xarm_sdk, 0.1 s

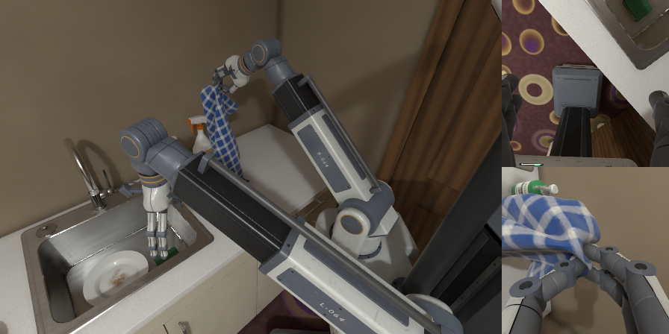R 495 -529 1380, 66 -52 -55, 43 -34 84, 0, tips 0 -7 146, 12 5 148, -12 3 146. L 552 -57 1192, 0 0 -100, 0 -100 0, 126, tips 0 75 145, 12 -74 147, -12 -74 147. Camera 323 340 1675, 6 -80 -60, -100 -7 -1
right.set_servo_cartesian([494.6, -529.2, 1380.3, 123.2, 0.1, 51.5])
right.set_gripper_position(0)
right.move_thumb(0.0, -6.9, 145.8)
right.move_index(11.5, 5.3, 147.8)
right.move_middle(-11.5, 3.5, 146.4)
left.set_servo_cartesian([551.8, -57.1, 1191.5, -180.0, -0.2, 0.0])
left.set_gripper_position(850)
left.move_thumb(0.0, 75.2, 145.4)
left.move_index(11.5, -74.1, 146.5)
left.move_middle(-11.5, -74.1, 146.5)

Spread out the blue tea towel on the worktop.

right.set_servo_cartesian([531.6, -490.0, 1399.4, 119.6, -3.9, 55.2])
right.move_thumb(0.0, 26.6, 122.7)
right.move_index(11.5, -23.6, 130.3)
right.move_middle(-11.5, -21.9, 131.3)
left.set_servo_cartesian([551.7, -57.3, 1191.5, -180.1, -0.2, 0.0])
